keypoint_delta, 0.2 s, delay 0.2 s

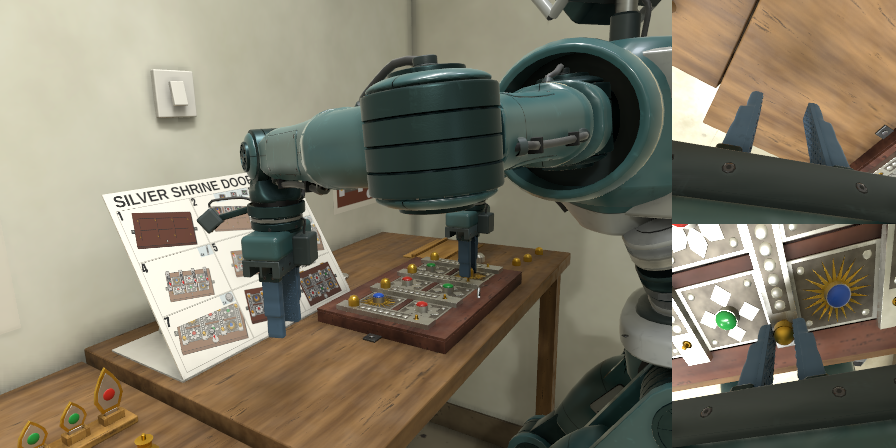R 244 298 930, 0 100 0, 60 0 80, 19. L -77 245 591, 0 100 0, 29 0 96, 40. Base. Camera 359, -1 21 98, 100 5 0

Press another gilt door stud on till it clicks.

R500516500512500516489500485 B500500500
